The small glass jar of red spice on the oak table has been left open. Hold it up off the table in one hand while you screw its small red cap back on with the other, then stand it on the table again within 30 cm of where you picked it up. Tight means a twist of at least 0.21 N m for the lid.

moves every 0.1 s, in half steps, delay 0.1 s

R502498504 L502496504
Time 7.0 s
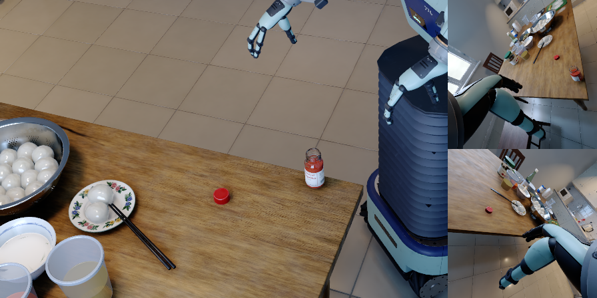C544 R501737573500600500406500465081t513490603i518589604m503590605e513686655 L562715484500600500593500536080t513510603i518411604m503410605e641713471

hold
R501496502 Le489510494
R501496502 Le481518491
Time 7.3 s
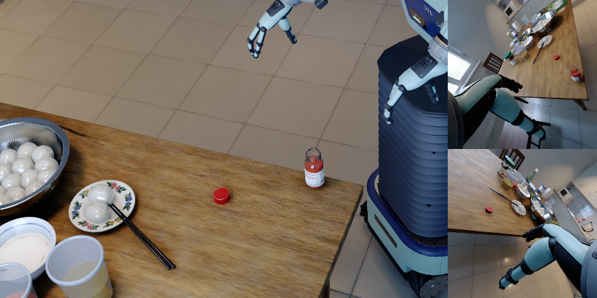C544 R501737573500600500406500465081t513490603i518589604m503590605e513686655 L562715484500600500593500536080t513510603i518411604m503410605e640714471

Le481518491
Le479518492
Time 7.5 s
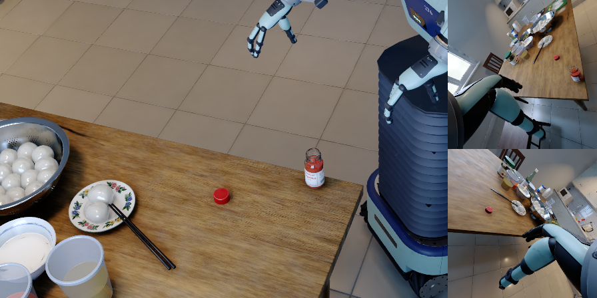C544 R501737573500600500406500465081t513490603i518589604m503590605e513686655 L562715484500600500593500536080t513510603i518411604m503410605e638717470

Le476520491
Rt500502501i500498501m500497500 L500498504t500498501i500502501m500503500e472522491
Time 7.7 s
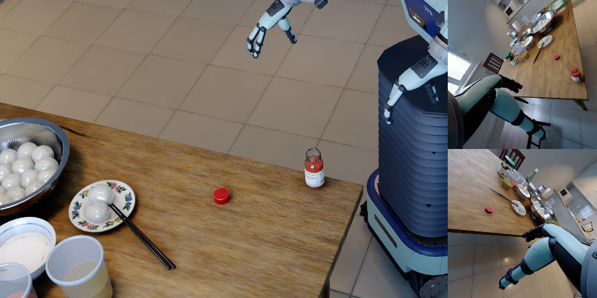C544 R501737572500600500406500465081t513490603i518589604m503590605e513686655 L562715484500600500593500536080t513510603i518411604m503410605e636717469

R503504497492500497500t500508501i500492501m500492500 L482506508500498500500t500492501i500508501m500508500e479500496
R501514488486498493500i500491501m500498500 L458516515500494500500t500493501m500501500e483478501
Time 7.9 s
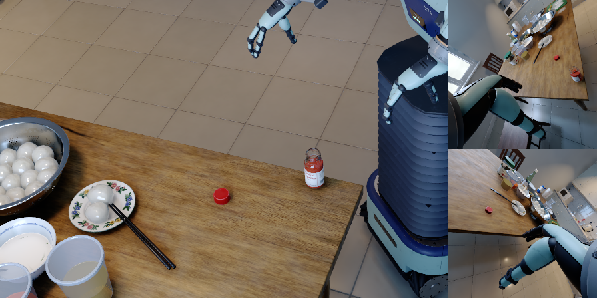C544 R501737572500600499406500465081t513491604i518588605m503588605e512687656 L561715484500600500593500536080t513509604i518412605m503412605e633719468

R500518485481496491500t500510502i500494501m500496500 L438522519498492501500t500490502i500507501m500504500e482462504
R500524480478498490500t500501500i500500499 L428528520498490501500t500498500i500501500e462472499
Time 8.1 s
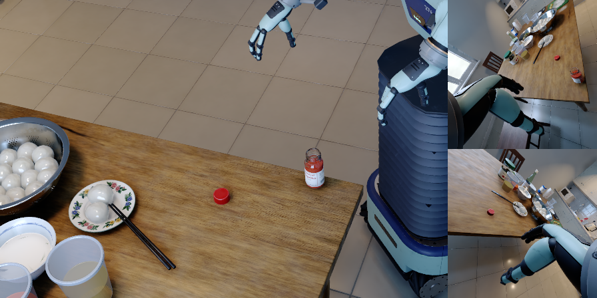C544 R501739570504600493407501464073t513497605i518581606m503585605e510690657 L555718486501600500592499538074t513503605i518419605m503415605e631715469

R503526477475498489500t500503500i500497500m500495500 L420532521501488502500t500497500i500503500m500505500e426502492
R503530472472496486500m500495500 L408536524502488504500m500505500e390532490
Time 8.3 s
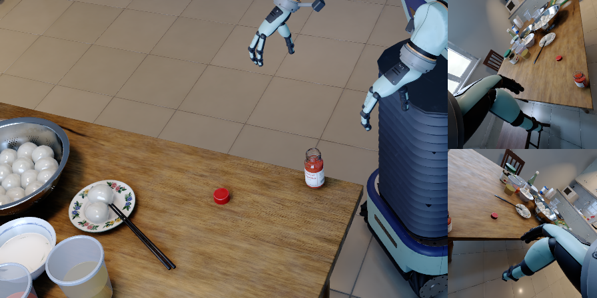C544 R501742567507599485407501463070t513499605i518580605m503583605e508695657 L547721487501600500590499543069t513501605i518420606m504417605e623714468

R502532471469494485500t500501500i500498500m500499500 L401538529499488503500t499500500i500500499m500501500e378540498
R500534471469494485500t500513500i500491500m500495500 L400538532499486503500t500487500i500508500m500505500e380538511
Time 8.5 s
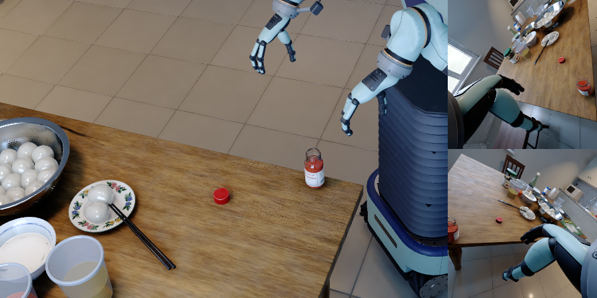C544 R501746563513596474408502461066t513501605i518578606m503580605e506701659 L536726490501600500588499547066t513500605i518422606m504420605e610718468

R503532472469496485500t500501500i500500499m500498500 L400538532499486503500t500499500i500501500m500502500e386538521
R503532472470496487500t500506500i500496500m500496500 L401538529499488503500t500493500i500506501m500504500e392540529
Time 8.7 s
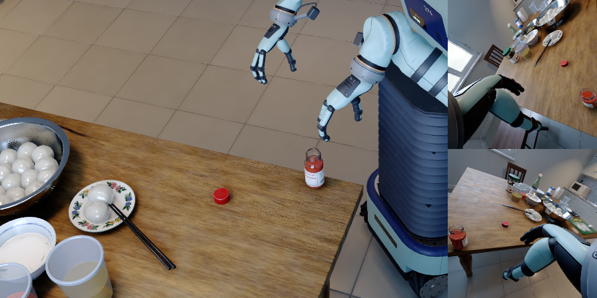C544 R501750559519591464409503459058t513506605i518574606m503578605e504707660 L525731493501600500586499552059t513495605i518425605m504421605e598721470

R502532471470496487500t500494499i500504500m500501500 L403540529499488503500t500505499i500497500m500501500e398540537
R502534471469496485500m500501500 L401542529499486503500m500499500e405540543
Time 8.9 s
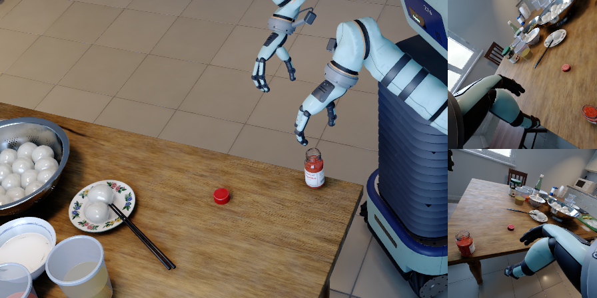C544 R502754556524586455410503457057t513506605i518574605m503577605e503715660 L513735496502600500583499555057t513494605i518426606m504423605e586725474

R502534471467496486500m500501500 L400540528499486503500m500499500e409536552
R504534470467496486500t500498500 L402540527499486503500e415536558
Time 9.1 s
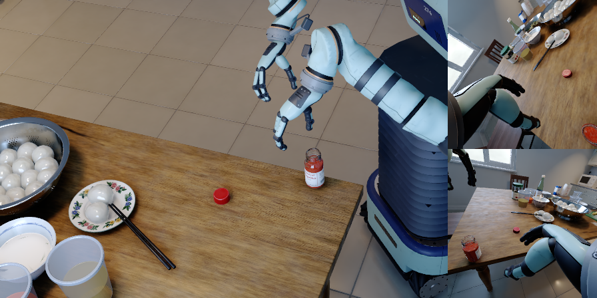C544 R502758552530579446410503456062t513502604i518577605m503578605e502723661 L502740499502600500580499560061t513497604i518424606m504423605e576728479

R504532470469496485500 L403540529500486504500t500501500
R504536470469496485500 L405544528500486504500
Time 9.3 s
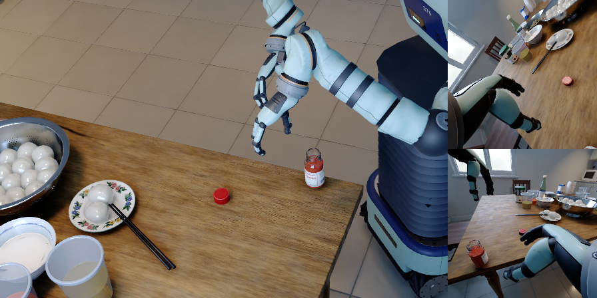C544 R502760549533572439411503454064t513501604i518577605m503578605e502727661 L494743501502600500578499563063t513498604i518423606m504422605e572729483

R504536470470498487500 L409550526497488503500
R504536470470498487500 L416564523497488503500
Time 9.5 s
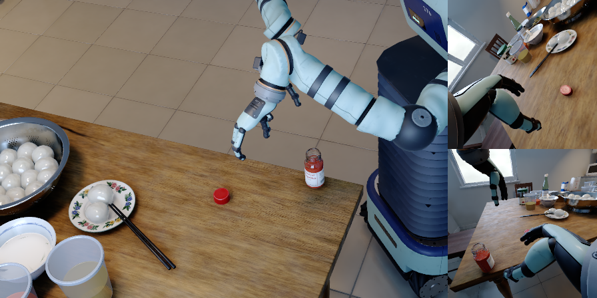C544 R502765544540560431412502452064t513501605i518577605m503578605e503740660 L480750504501600501573499568063t513499604i518423606m504422605e560732494

R506536469469496485500 L429576519499486503500
R508538470469496485500 L443590515499486503500
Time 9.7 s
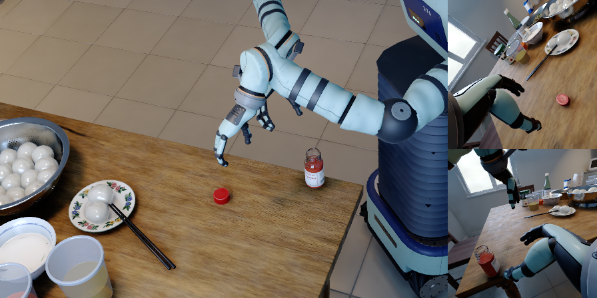C544 R503769540543550425413502451064t513501605i518577605m503578605e505750658 L471757507501600500570499572063t513499604i518423606m504422605e554734502

R510536474475498489500 L459590512500488504500
R509532476484500494500 L476582506500492504500
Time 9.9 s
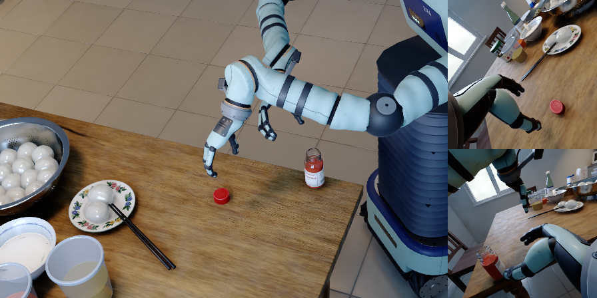C544 R504774537547539421414501449064t513501605i518577605m503578605e508758657 L464768508502600500566499575063t513499604i518423606m504422605e551737508

R511526480 L488566503499494503500
R510520484 L495550502
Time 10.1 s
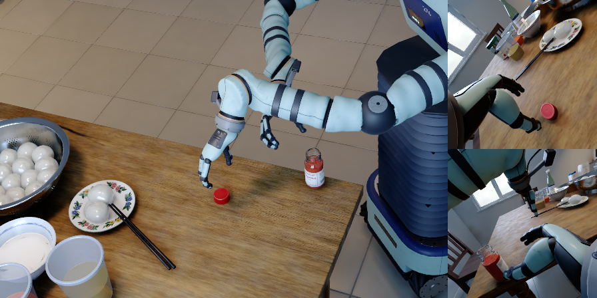C544 R504777534548534419414500449064t513501605i518577605m503578605e510763655 L462776509501600500564500577063t513499604i518423606m504422605e550740511

R507512492 L499530503
hold
